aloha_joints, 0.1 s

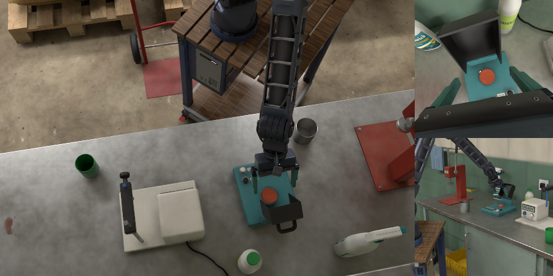R joints -55 26 -17 111 36 16 144, 707 427 142, 36 36 -86, 71 -71 0, 110. Camera 1116 437 1303, -33 -21 -92, -57 82 2
[-0.965, 0.450, -0.303, 1.941, 0.632, 0.275, 2.515, 1.00]

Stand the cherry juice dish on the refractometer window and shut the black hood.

[-1.036, 0.458, -0.404, 1.815, 0.543, 0.448, 2.597, 1.00]
